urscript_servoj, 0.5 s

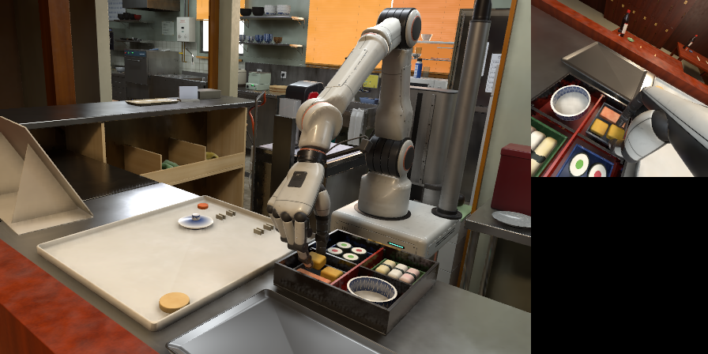R joints 0 2 125 12 32 -22, 549 71 987, -18 18 -97, 98 3 -18, 15, tips 20 41 177, 22 92 178, 9 63 94, -14 59 84, -31 57 76. Torso joints 531. Base. Camera 1295 524 1407, -75 -60 -28, -64 77 5
servoj([0.0005, 0.0346, 2.1763, 0.2093, 0.5622, -0.3775])
rq_move(227)
set_thumb([0.020, 0.041, 0.177])
set_index([0.022, 0.092, 0.178])
set_middle([0.009, 0.063, 0.094])
set_ring([-0.014, 0.059, 0.084])
set_little([-0.031, 0.057, 0.076])
set_torso([0.531])
set_base([0.000, 0.000, 0.0000])

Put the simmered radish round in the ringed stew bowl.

rq_move(219)
set_thumb([0.020, 0.038, 0.177])
set_index([0.022, 0.094, 0.178])
set_middle([0.009, 0.062, 0.098])
set_ring([-0.014, 0.059, 0.087])
set_little([-0.030, 0.056, 0.079])
set_base([0.000, 0.000, 0.0001])
